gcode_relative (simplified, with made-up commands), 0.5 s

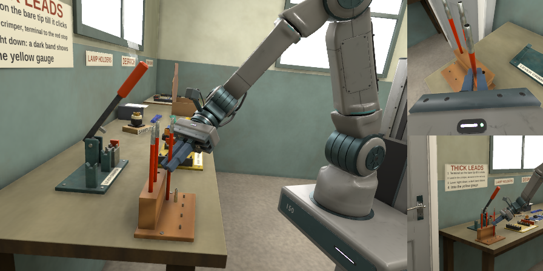R 553 -35 98, 68 44 -59, 55 -84 0, 7. Base. Camera 668 482 312, -33 -91 -26, -94 32 10

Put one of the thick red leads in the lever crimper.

G91 G1 X-0.5 Y-4.0 Z29.7 A3.5 B1.9 C-1.4 S0.3
